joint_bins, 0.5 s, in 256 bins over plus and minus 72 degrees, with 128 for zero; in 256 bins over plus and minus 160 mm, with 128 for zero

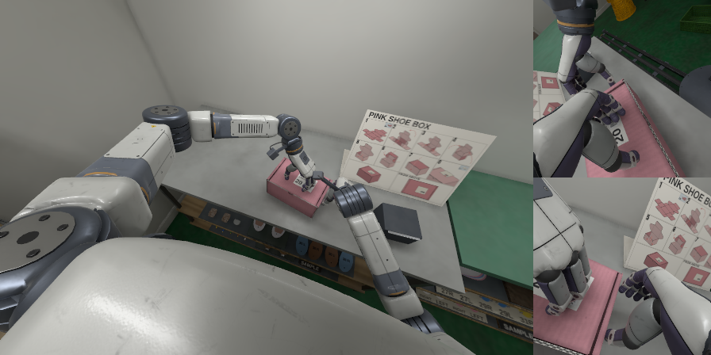R joints 14 16 -37 116 -4 -88 61, 495 -80 954, 7 20 -98, 95 -30 0, 62, tips 15 8 124, 21 85 126, 4 85 126, -13 85 122, -28 87 109. L joints 71 30 -90 86 102 -63 -53, 493 49 971, -6 13 -99, 23 97 11, 57, tips 15 -9 124, 21 -84 125, 4 -79 124, -13 -83 121, -27 -87 109. Torso joints 834. Base. Head 21 56. Camera 116 26 1534, 53 20 -83, 35 -94 0

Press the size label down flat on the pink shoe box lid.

128 128 128 128 128 128 128 165 128 128 128 128 128 128 128 128 128 128 128 128 128 128 128 132 129 129 126 132 124 125 166 128 128 128 128 128 128 128 125 129 128 127 128 128 128 128 128 128 128 128 128 128
